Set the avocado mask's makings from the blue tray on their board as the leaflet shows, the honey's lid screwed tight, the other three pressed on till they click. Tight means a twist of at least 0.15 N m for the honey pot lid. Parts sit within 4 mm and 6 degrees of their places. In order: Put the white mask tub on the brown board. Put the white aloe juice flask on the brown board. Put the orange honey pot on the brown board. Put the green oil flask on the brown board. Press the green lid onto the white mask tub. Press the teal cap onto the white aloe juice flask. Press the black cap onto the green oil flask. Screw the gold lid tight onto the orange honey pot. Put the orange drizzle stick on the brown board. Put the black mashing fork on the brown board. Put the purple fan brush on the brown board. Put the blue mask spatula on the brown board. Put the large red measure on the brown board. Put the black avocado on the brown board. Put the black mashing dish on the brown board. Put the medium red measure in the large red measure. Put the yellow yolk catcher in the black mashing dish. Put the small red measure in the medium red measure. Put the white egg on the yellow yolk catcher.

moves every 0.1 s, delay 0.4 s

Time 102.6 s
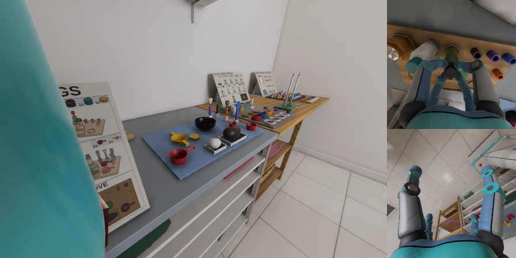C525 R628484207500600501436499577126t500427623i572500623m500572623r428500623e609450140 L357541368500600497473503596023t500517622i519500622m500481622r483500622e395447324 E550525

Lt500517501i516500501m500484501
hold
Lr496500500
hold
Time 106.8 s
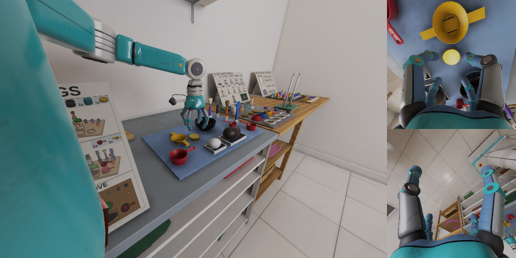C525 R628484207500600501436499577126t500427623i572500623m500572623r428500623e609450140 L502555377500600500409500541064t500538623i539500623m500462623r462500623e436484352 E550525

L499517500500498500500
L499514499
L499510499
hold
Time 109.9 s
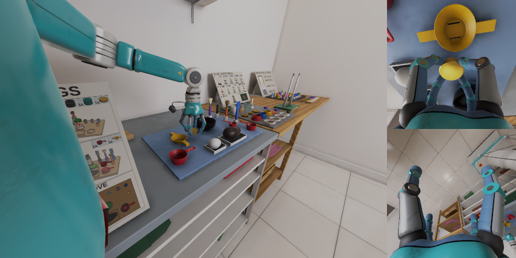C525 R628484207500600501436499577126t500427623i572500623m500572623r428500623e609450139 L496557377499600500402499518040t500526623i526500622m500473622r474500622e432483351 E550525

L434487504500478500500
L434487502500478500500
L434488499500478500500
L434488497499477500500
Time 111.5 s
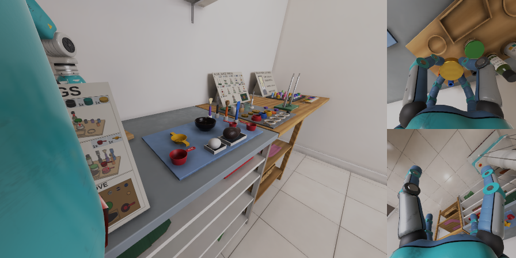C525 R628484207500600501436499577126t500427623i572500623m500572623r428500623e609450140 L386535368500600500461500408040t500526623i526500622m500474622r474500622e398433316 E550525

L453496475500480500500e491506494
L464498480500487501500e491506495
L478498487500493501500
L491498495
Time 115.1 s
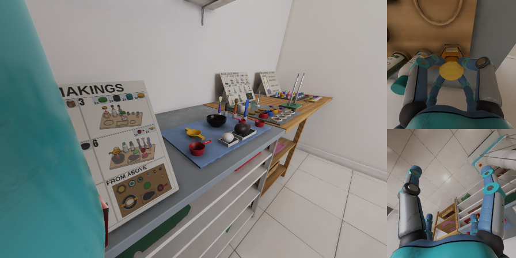C525 R628484207500600501436499577126t500427623i572500623m500572623r428500623e609450139 L351550353500600499509499400039t500526622i526500622m500473622r474500622e393446322 E550525

L500498500500502500500i479502491r522502491
L500499499500510500500i479502491r522502490
L500500499500521500500i479502491r522502490
L500501500500534500500i479502491r522502490
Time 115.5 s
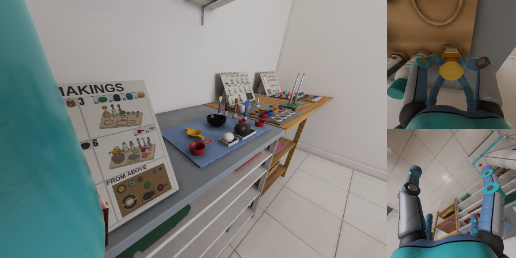C525 R628484207500600501436499577126t500427623i572500623m500572623r428500623e609450140 L351550353500600499509499400039t500526622i526500622m500473622r474500622e394446322 E550525

L500501500500544500500i479502491r522502490
L500501500500548500500i479502491r521502491
L500501500500549500500i479502491r521502491
L501500500499548500500i479502491r521502491
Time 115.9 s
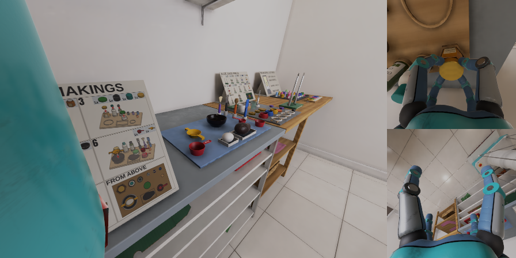C525 R628484207500600501436499577126t500427623i572500623m500572623r428500623e609450140 L351551353499600500480499402039t500526622i526500622m500473622r474500622e393447322 E550525

L501500500499549500500i479502491r521502491
L500500499500549500500i479502491r521502491
L500500499500548500500i479502491r521502491
L500500499500548500500i479502491r521502490
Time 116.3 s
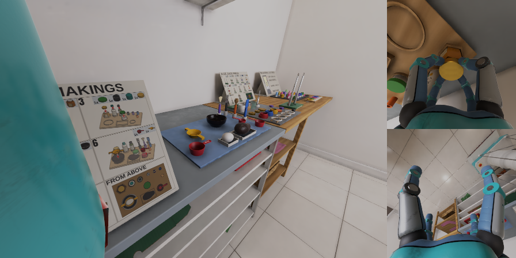C525 R628484207500600501436499577126t500427623i572500623m500572623r428500623e609450140 L351551353499600500421499439039t500526622i526500622m500474622r474500622e392447320 E550525

L500500499500548500500i479502491r521502490
L500500499500549500500i479502491r521502491
L500500499499549500500i479502491r521502491
L500500499500548500500i479502491r521502491
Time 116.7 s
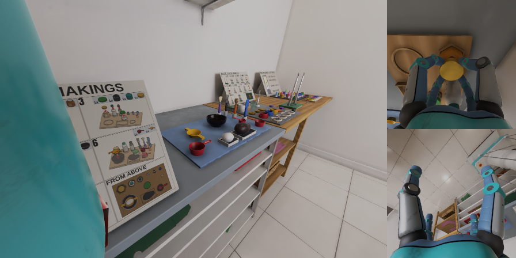C525 R628484207500600501436499577126t500427623i572500623m500572623r428500623e609450140 L351551353499600500400499506039t500526622i526500622m500474622r474500622e390447318 E550525

L500500499500548500500i479502491r521502491
L500500499500548500500i479502491r521502491
L500501499500548500500i479502491r521502491
L500500499500549500500i479502491r521502491
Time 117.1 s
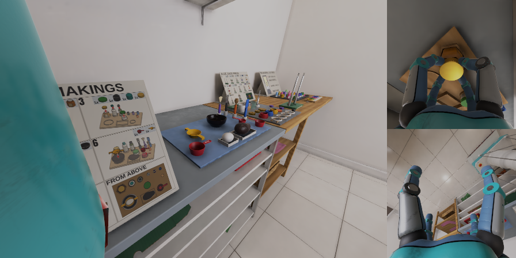C525 R628484207500600501436499577126t500427623i572500623m500572623r428500623e609450140 L351551353500600500428500570039t500526622i526500622m500474622r474500622e389447316 E550525

L500500499500549500500i479502491r521502491
L500500499500548500500i479502491r521502491
L500500499500548500500i479502491r521502491
L500500499500548500500i479502491r521502491
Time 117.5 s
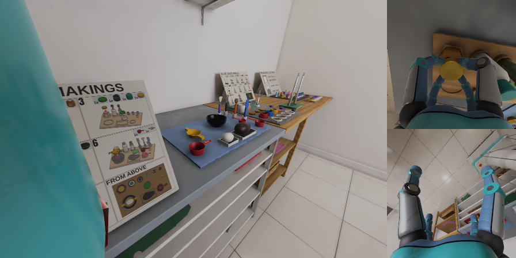C525 R628484207500600501436499577126t500427623i572500623m500572623r428500623e609450140 L351551353500600500492500600039t500526622i526500622m500474622r474500622e389447317 E550525

L500500499500549500500i479502491r521502491
L500500499500549500500i479502491r521502491
L500499499500548500500i479502491r521502491
L500500499500548500500i479502491r521502491
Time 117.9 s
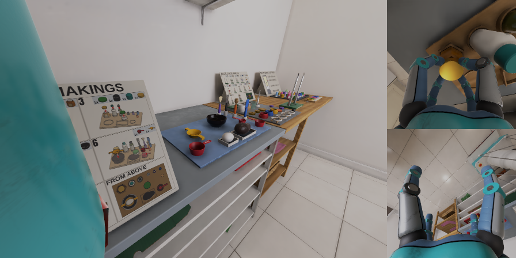C525 R628484207500600501436499577126t500427623i572500623m500572623r428500623e609450140 L351551353500600499559501581039t500526622i526500622m500474622r474500622e389447317 E550525

L500500499500548500500i479502491r521502491
L500499500500549500500i479502491m501523490r521502491
L500500500500541500500i479502491m501523490r521502491
L500500499500529500500i479502491m501523490r521502491
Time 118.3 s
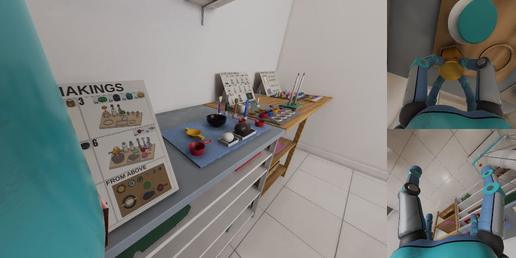C525 R628484207500600501436499577126t500427623i572500623m500572623r428500623e609450140 L351551353500600499597501523039t500526622i526500622m500474622r474500622e389447316 E550525

L500500500500517500500i479502491m501523490r521502491
Li479502491m501523490r521502491
Li479502491m501523490r521502491
Li479502491m501523490r521502491
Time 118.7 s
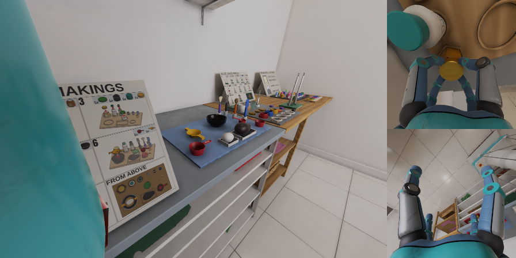C525 R628484207500600501436499577126t500427623i572500623m500572623r428500623e609450140 L351551353499600500594501465039t500526622i526500622m500473622r474500622e389447317 E550525

Li479502491m501523490r521502491
L500499500500500500500i479502491m501523490r521502491
Li479503491m501523490r521503491
Li479503491m501523490r521503491
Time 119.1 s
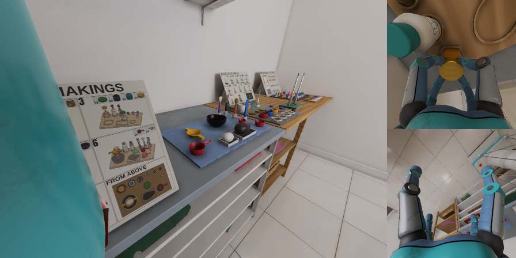C525 R628484207500600501436499577126t500427623i572500623m500572623r428500623e609450140 L351551353499600499591500459039t500526622i526500622m500474622r474500622e389447317 E550525

Li479503491m501523490r521503491
L500499500500500500500i479503491m501523490r521503491
Li479503491m501523490r521503491
Li479503491m501523490r521503491
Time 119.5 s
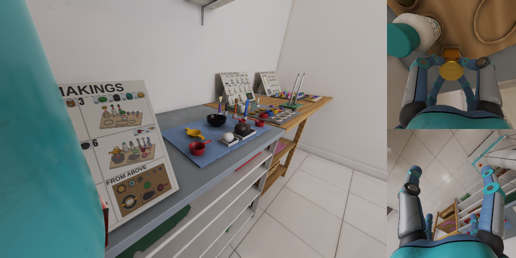C525 R628484207500600501436499577126t500427623i572500623m500572623r428500623e609450140 L351551353499600499591501459039t500526622i526500622m500474622r474500622e389447317 E550525

Li479503491m501523490r521503491
Lt500489495i485502494m501517493r515502494
Lt500497499i495501499m500505499r505501499e503500504
L500499500500494499500t500501500i501500500m500499500r499500500
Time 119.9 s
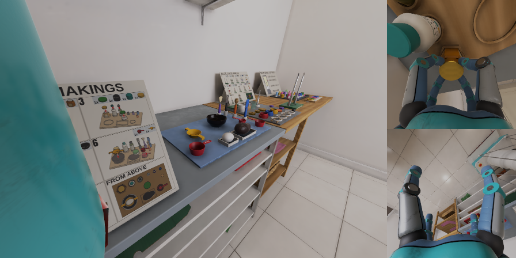C525 R628484207500600501436499577126t500427623i572500623m500572623r428500623e609450140 L351551353499600499591501459039t500526622i526500622m500474622r474500622e389447317 E550525

L500498500500475499500t500502500i502500500m500498500r498500500
L500497500500456500500t500503500i503500500m500497500r497500500e509497511
L500497499500447500500t500503500i503500500e513497516
L500498499500445500500m500498500r498500500e513500517
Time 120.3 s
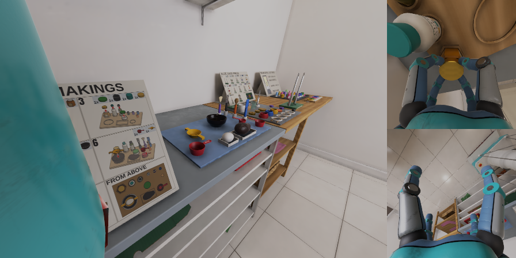C525 R628484207500600501436499577126t500427623i572500623m500572623r428500623e609450140 L351551353499600499592500462042t500527622i527500623m500472623r472500623e390447318 E550525

L500499500500445500500t500502500i502500500m500498500r498500500
L499499499500445500500i502500500m500498500r498500500
L499498499500445500500t500502500m500498500r498500500
L500498499500446500500
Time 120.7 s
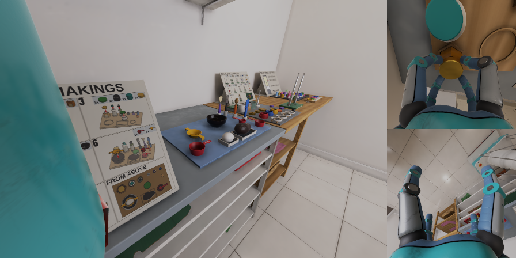C525 R628484207500600501436499577126t500427623i572500623m500572623r428500623e609450140 L351550353500600500595500533048t500531622i531500623m500469623r470500623e395447324 E550525

L500499500500445500500
L499499500500445500500t500500501
L499498500500445500500
L500498499500445500500
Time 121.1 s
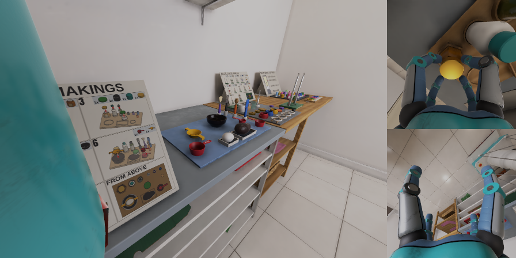C525 R628484207500600501436499577126t500427623i572500623m500572623r428500623e609450140 L351550353500600500542501591052t500533622i532500623m500467623r467500623e396447325 E550525

L500498500500445500500
L500498500500446500500
L499499500500446500500
L499499500500445500500
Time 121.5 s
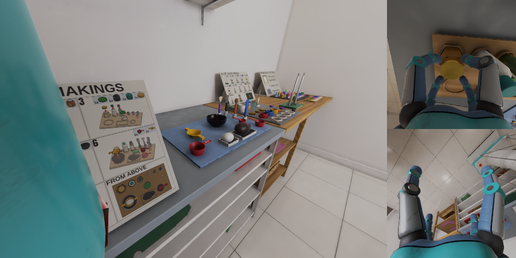C525 R628484207500600501436499577126t500427623i572500623m500572623r428500623e609450140 L351551352500600500462500593053t500533623i533500623m500467623r467500623e397447326 E550525

L500499500500445500500
L500498500500445499500
L500498499500445499500
L500499499499446500500
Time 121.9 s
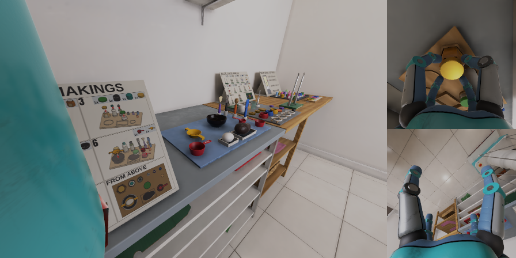C525 R628484207500600501436499577126t500427623i572500623m500572623r428500623e609450140 L351551353499600500407499536053t500533623i533500623m500467623r467500623e398447327 E550525

L500499500499445500500
L499499500500445500500
L499498500500445500500
L500498500500445500500
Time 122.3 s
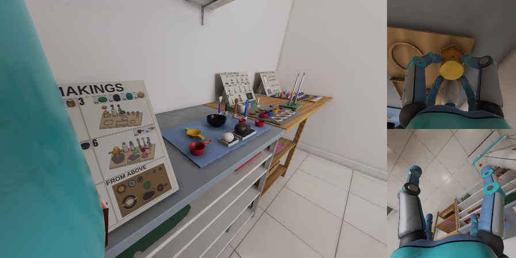C525 R628484207500600501436499577126t500427623i572500623m500572623r428500623e609450140 L351550352500600499409499458053t500533623i533500623m500467623r467500623e398447328 E550525

L500499500500445500500
L500499499500445500500
L500499500500445500500
L499498500500450500500
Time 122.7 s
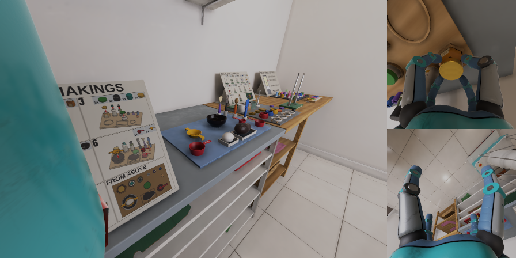C525 R628484207500600501436499577126t500427623i572500623m500572623r428500623e609450140 L351550353500600499469499405053t500533623i533500623m500467623r467500623e399448328 E550525

L500498500500470500500
hold
hold
L499499499500500500500t500499500
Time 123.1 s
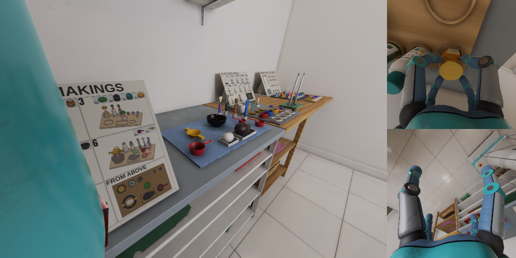C525 R628484207500600501436499577126t500427623i572500623m500572623r428500623e609450140 L351551353500600499545500411053t500533623i533500623m500467623r467500623e399448329 E550525

Lt500490499i492500500m500509500r509500500
L500498500500501500500t500497500i497500500m500503500r503500500
L500498500500502500500t500492498i489500497m500512497r511500497
L500498500500505500500t500501500i501500500m500499500r504500500
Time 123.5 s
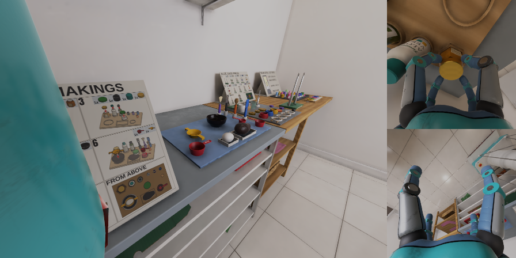C525 R628484207500600501436499577126t500427623i572500623m500572623r428500623e609450140 L351551353500600499553500415052t500533623i533500623m500467623r467500623e399448329 E550525

L499499500500524500500t500498499i497500499m500504499
L500499500500544500500t500491497i488500496m500513496r511500496
L501499500500553500500t500485494i478500492m500523491r520500491
L500498499500555500500t500484493i476500490m500525489r523500489
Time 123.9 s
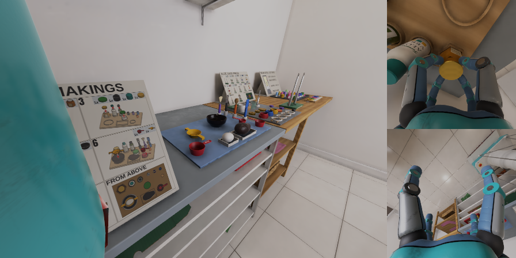C525 R628484207500600501436500577126t500427623i572500623m500572623r428500623e609450140 L351551353500600499550500413042t500527623i528500622m500472623r473500622e399448329 E550525

L500498499500556500500i477500490
L500498500500555500500
L500498500500556500500
L500498500500556499500
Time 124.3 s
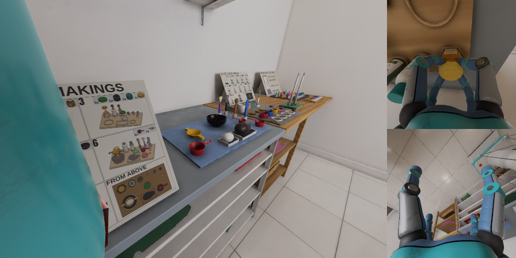C525 R628484207500600501436500577126t500427623i572500623m500572623r428500623e609450139 L351551352499600499481499402039t500525622i527500622m500473623r474500622e399448328 E550525

L500498500500555499500e497499496
L501498499500555500500
L501498500500555500500
L501498499500556500500
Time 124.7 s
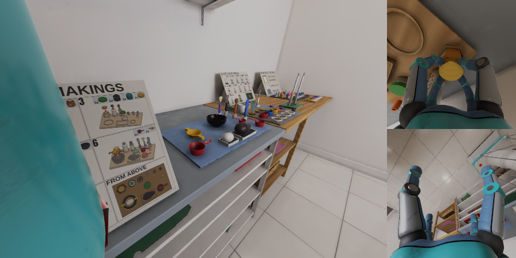C525 R628484207500600501436500577126t500427623i572500623m500572623r428500623e609450140 L351551353500600499415499447039t500525622i526500622m500473623r474500622e398448328 E550525

L501498499500556500500
L500498499500555499500
L500498499500555499500
L501498499500556500500
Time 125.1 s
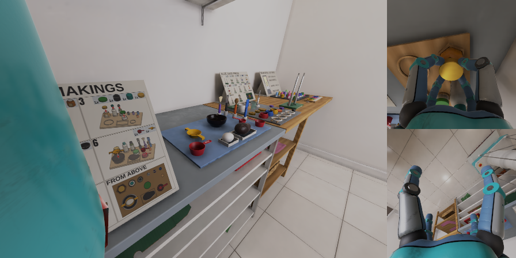C525 R628484207500600501436500577126t500427623i572500623m500572623r428500623e609450139 L351551353499600499403499526039t500525622i526500622m500473623r474500622e397448327 E550525

L501498499500556500500
L500498499500554500500
L500498499500545499500
L500498499500536499500
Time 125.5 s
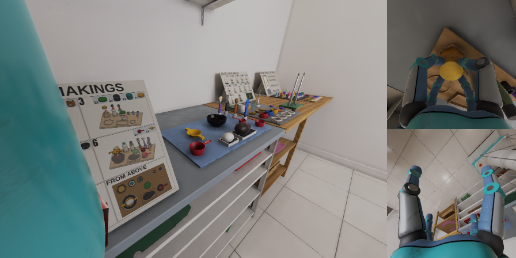C525 R628484207500600501436500577126t500427623i572500623m500572623r428500623e609450139 L351551353499600499453500588039t500525622i526500622m500473623r474500622e397448327 E550525

L500498499500532500500
L500498499500531500500
L500498499500530500500
L500498499500530500500
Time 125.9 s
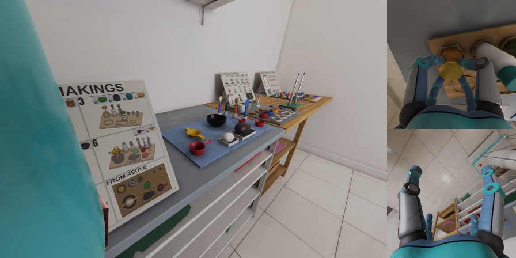C525 R628484207500600501436500577126t500427623i572500623m500572623r428500623e609450139 L351551353500600500519500598039t500525622i526500622m500473623r474500622e397448326 E550525

L500498499500531500500
L500498500499530500500
L500498500499523500500
L500498500500515500500
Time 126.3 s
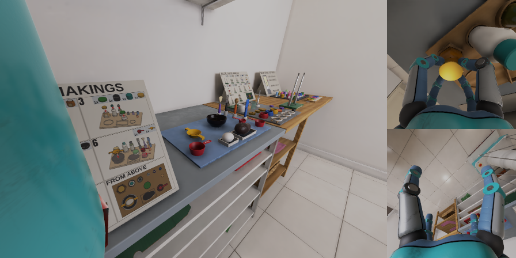C525 R628484207500600501436500577126t500427623i572500623m500572623r428500623e609450139 L351551353499600500560500580039t500525622i526500622m500473623r474500622e396447326 E550525

L500499499500495500500
hold
Lt500486495i476499490m501525489r520499491
Li476499489r520499490
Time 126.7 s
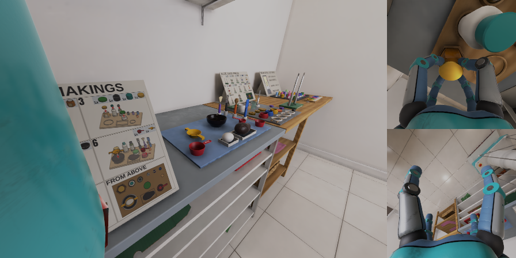C525 R628484207500600501436499577126t500427623i572500623m500572623r428500623e609450140 L352551352499600499582501557040t500525622i528500622m500472623r475500622e396447326 E550525

hold
Lt500492497i486499495m501514495r512499496
Lt500499500i498500500m500502500r501500500
Lt500501500i501500500m500499500r499500500
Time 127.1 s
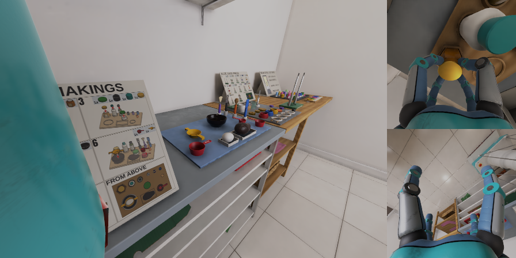C525 R628484207500600501436499577126t500427623i572500623m500572623r428500623e609450140 L351551353499600500577501564040t500525622i528500622m500472623r475500622e396448326 E550525

L499499500t500502500i502500500m500498500r498500500
Lt500503500i503500500m500497500r497500500
Lt500505500i504500500m500496500r494500500
Lt500506500i503500500r494500500
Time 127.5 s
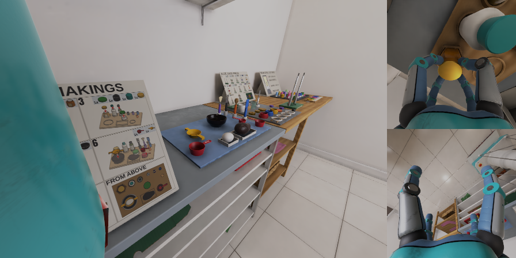C525 R628484207500600501436499577126t500427623i572500623m500572623r428500623e609450140 L351551353499600500577501564042t500526623i530500623m500471623r474500623e396447326 E550525

Lt500504500
hold
hold
L500493500
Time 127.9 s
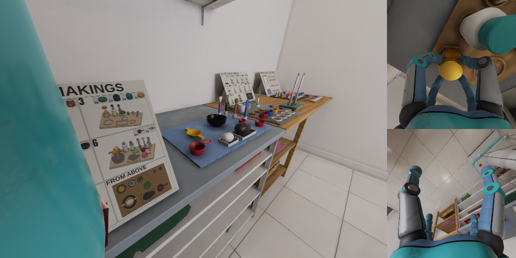C525 R628484207500600501436499577126t500427623i572500623m500572623r428500623e609450140 L351551353499600499577501564051t500532623i533500623m500467623r469500623e396448326 E550525

L500482500
L501468502
L505455506
L514456517
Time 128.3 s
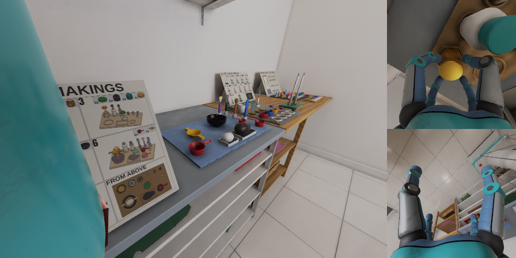C525 R628484207500600501436500577126t500427623i572500623m500572623r428500623e609450139 L351551353499600499577501564054t500533623i534500623m500466623r467500623e396447326 E550525

R500499500 L528471532
L539487544
L543495548500499499500
L545497547
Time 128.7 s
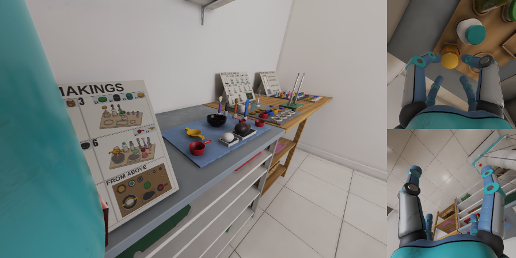C525 R628484207500600501436499577126t500427623i572500623m500572623r428500623e609450140 L354535356499600500577501564054t500533623i534500623m500466623r466500623e398437321 E550525

L546497545
L547497542
L550497540
L553497536
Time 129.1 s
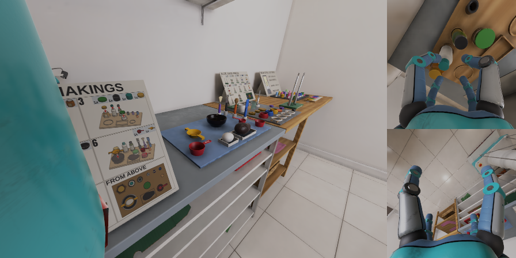C525 R628484207500600501436500577126t500427623i572500623m500572623r428500623e609450140 L372532376500600499576501564054t500533623i534500623m500466623r466500623e402437324 E550525

L555497533
L556497530500499500500
L557497527
L559497524
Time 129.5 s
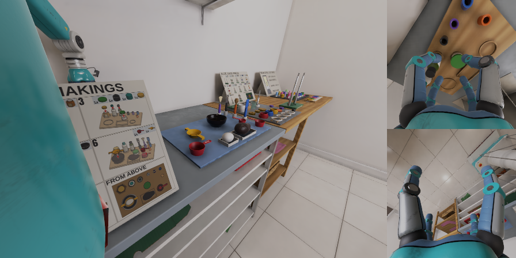C525 R628484207500600501436499577126t500427623i572500623m500572623r428500623e609450140 L393531393499600499576501564054t500533623i534500623m500466623r466500623e403444330 E550525

L561496519
L563496514501499499500
L563497510
L563497505
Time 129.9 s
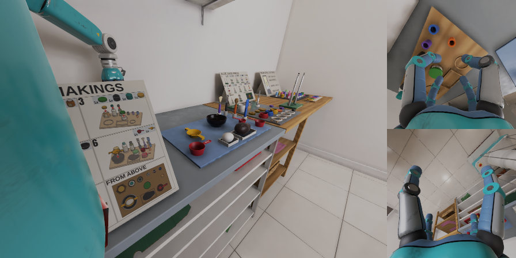C525 R628484207500600501436499577126t500427623i572500623m500572623r428500623e609450140 L418531405499600499576501565054t500533623i534500623m500466623r466500623e404459337 E550525

L563497502
L563497498
L563498494
L563497490500500500500
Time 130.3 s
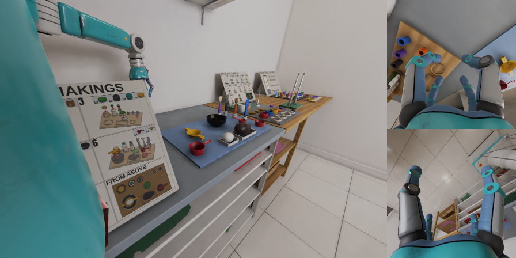C525 R628484207500600501436500577126t500427623i572500623m500572623r428500623e609450139 L445530410500600500575500566054t500533623i534500623m500466623r466500623e414471345 E550525

L563497486
L560497484
L558497484
L552498486500499500500
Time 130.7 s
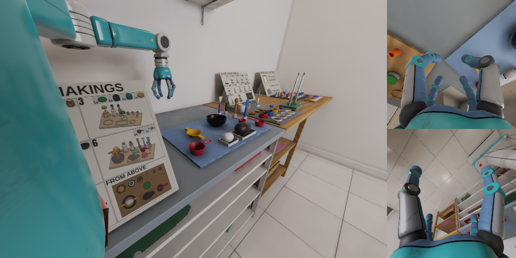C525 R628484207500600501436500577126t500427623i572500623m500572623r428500623e609450139 L473530408500600500575500566054t500533623i534500623m500466623r466500623e429477351 E550525

L541498489
L526498493
L511497497
hold
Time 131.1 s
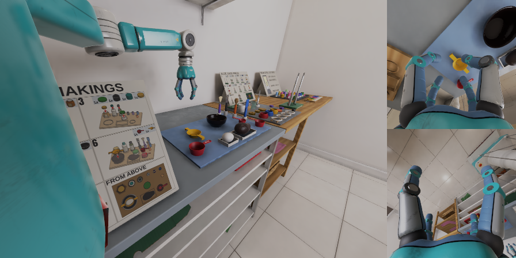C525 R628484207500600501436500577126t500427623i572500623m500572623r428500623e609450140 L498530402500600500575500566054t500533623i534500623m500466623r466500623e444480353 E550525

L499498499
hold
B502500500
B510500499
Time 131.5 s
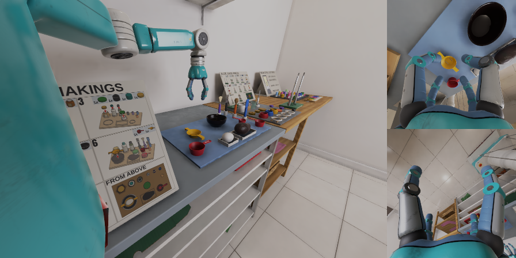C525 R628484207500600501436499577126t500427623i572500623m500572623r428500623e609450140 L505529400500600500574500567054t500533623i534500623m500466623r466500623e450481354 E550525

B522500498
B534500497
B545500495
B553500494
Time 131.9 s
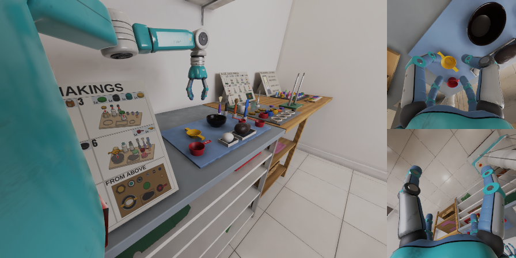C525 R628484207501600501436499577126t500427623i572500623m500572623r428500623e610450140 L505529400500600500575500567054t500533623i534500623m500466623r466500623e450481354 E550525

B560499494
B564499494
B565499496
B563499498
